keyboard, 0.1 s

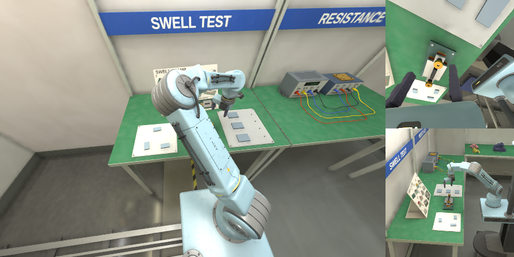R 171 481 509, 1 100 0, 71 0 -71, 72. Base. Head -8 50. Camera 635, 0 76 65, 100 0 0

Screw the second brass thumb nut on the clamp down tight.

> d2 r1
